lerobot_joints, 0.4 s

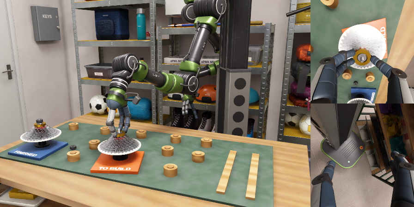R joints 2 -48 121 0 -100 -62, 91 -142 844, -4 56 -82, 63 66 42, 126, tips 0 -75 146, 12 74 147, -12 74 147. L joints 40 23 92 -14 -78 -160, 498 611 1024, -1 0 -100, 47 88 0, 35, tips 0 28 145, 12 -24 147, -12 -25 147. Torso joints 728. Base. Camera 428 1541 1352, -6 -97 -24, -100 7 -2
{"right_j1.pos": 2.1, "right_j2.pos": -47.8, "right_j3.pos": 121.5, "right_j4.pos": -0.2, "right_j5.pos": -99.5, "right_j6.pos": -61.8, "right_grip.pos": 100, "right_thumb_x.pos": 0.0, "right_thumb_y.pos": -74.9, "right_thumb_z.pos": 145.6, "right_index_x.pos": 11.5, "right_index_y.pos": 73.7, "right_index_z.pos": 146.7, "right_middle_x.pos": -11.5, "right_middle_y.pos": 73.7, "right_middle_z.pos": 146.7, "left_j1.pos": 40.3, "left_j2.pos": 22.6, "left_j3.pos": 92.3, "left_j4.pos": -14.4, "left_j5.pos": -77.6, "left_j6.pos": -159.8, "left_grip.pos": 28, "left_thumb_x.pos": 0.0, "left_thumb_y.pos": 27.8, "left_thumb_z.pos": 145.2, "left_index_x.pos": 11.5, "left_index_y.pos": -24.1, "left_index_z.pos": 146.7, "left_middle_x.pos": -11.5, "left_middle_y.pos": -24.6, "left_middle_z.pos": 146.8, "t1.pos": 727.6, "forward.pos": 0.0, "left.pos": 0.0, "turn_left.pos": 0.0}

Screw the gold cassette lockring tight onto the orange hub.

{"right_j1.pos": 2.1, "right_j2.pos": -47.9, "right_j3.pos": 121.5, "right_j4.pos": -0.2, "right_j5.pos": -99.5, "right_j6.pos": -61.8, "right_grip.pos": 100, "right_thumb_x.pos": 0.0, "right_thumb_y.pos": -74.8, "right_thumb_z.pos": 145.6, "right_index_x.pos": 11.5, "right_index_y.pos": 73.6, "right_index_z.pos": 146.8, "right_middle_x.pos": -11.5, "right_middle_y.pos": 73.6, "right_middle_z.pos": 146.8, "left_j1.pos": 36.7, "left_j2.pos": 27.3, "left_j3.pos": 84.9, "left_j4.pos": -35.1, "left_j5.pos": -91.7, "left_j6.pos": -123.9, "left_grip.pos": 34, "left_thumb_x.pos": 0.0, "left_thumb_y.pos": 32.6, "left_thumb_z.pos": 145.4, "left_index_x.pos": 11.5, "left_index_y.pos": -28.3, "left_index_z.pos": 146.7, "left_middle_x.pos": -11.5, "left_middle_y.pos": -28.4, "left_middle_z.pos": 147.0, "t1.pos": 727.6, "forward.pos": 0.0, "left.pos": 0.1, "turn_left.pos": 0.0}
